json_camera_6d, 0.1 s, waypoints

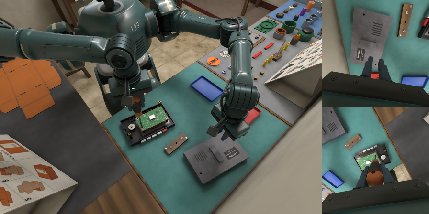R -80 -6 576, 5 57 82, -95 28 -14, 31. L 207 92 609, 5 56 83, -45 -72 52, 18. Base. Camera 676, -5 -56 -83
{"right": {"position": [-0.080, -0.006, 0.576], "rotation": [0.310, 0.770, -0.558, -0.950, 0.279, -0.142], "gripper": 0.031}, "left": {"position": [0.207, 0.092, 0.609], "rotation": [-0.890, 0.400, -0.219, -0.454, -0.723, 0.520], "gripper": 0.018}, "base": [0.000, 0.000, 0.000]}

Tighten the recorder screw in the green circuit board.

{"right": {"position": [-0.081, -0.005, 0.576], "rotation": [0.858, 0.391, -0.332, -0.510, 0.728, -0.458], "gripper": 0.001}, "left": {"position": [0.207, 0.092, 0.608], "rotation": [-0.890, 0.402, -0.215, -0.453, -0.720, 0.526], "gripper": 0.018}, "base": [0.000, 0.000, 0.000]}
